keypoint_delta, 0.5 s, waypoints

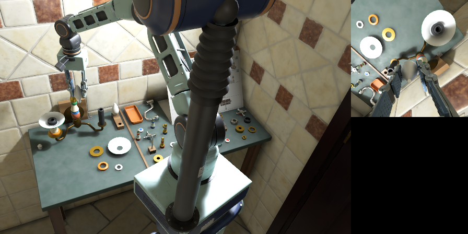R -318 793 993, 0 100 0, -100 0 4, 33. Base. Camera 1049, 6 67 74, 100 -9 0

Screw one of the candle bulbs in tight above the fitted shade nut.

R409518452476500541521499461 B500500500
